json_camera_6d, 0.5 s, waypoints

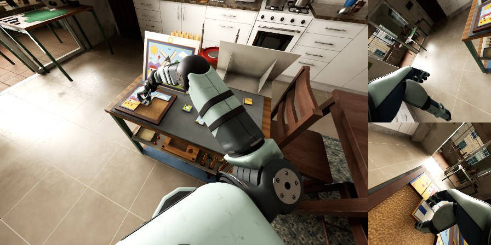R -223 -124 717, -1 58 82, -91 -35 23, 45, tips 13 10 104, 20 68 106, 5 68 105, -8 35 47. L -528 111 305, -1 57 82, 63 64 -44, 81, tips 13 10 103, 18 -89 104, 3 -89 105, -11 -90 102. Base. Head -30 55. Camera 576, 0 -57 -82
{"right": {"position": [-0.223, -0.124, 0.717], "rotation": [-0.417, 0.739, -0.529, -0.909, -0.345, 0.235], "gripper": 0.045, "thumb": [0.013, 0.010, 0.104], "index": [0.020, 0.068, 0.106], "middle": [0.005, 0.068, 0.105], "ring": [-0.008, 0.035, 0.047]}, "left": {"position": [-0.528, 0.111, 0.305], "rotation": [0.779, -0.511, 0.363, 0.626, 0.642, -0.443], "gripper": 0.081, "thumb": [0.013, 0.010, 0.103], "index": [0.018, -0.089, 0.104], "middle": [0.003, -0.089, 0.105], "ring": [-0.011, -0.090, 0.102]}, "base": [0.000, 0.000, 0.000], "head": [-0.525, 0.960]}

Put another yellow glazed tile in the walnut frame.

{"right": {"position": [-0.223, -0.123, 0.719], "rotation": [-0.419, 0.739, -0.528, -0.908, -0.348, 0.232], "gripper": 0.031, "thumb": [0.013, 0.024, 0.102], "index": [0.020, 0.061, 0.104], "middle": [0.005, 0.060, 0.103], "ring": [-0.008, 0.035, 0.047]}, "left": {"position": [-0.528, 0.111, 0.305], "rotation": [0.779, -0.511, 0.363, 0.626, 0.642, -0.442], "gripper": 0.081, "thumb": [0.013, 0.010, 0.103], "index": [0.018, -0.089, 0.104], "middle": [0.003, -0.089, 0.105], "ring": [-0.011, -0.090, 0.102]}, "base": [0.000, 0.000, 0.000], "head": [-0.525, 0.960]}
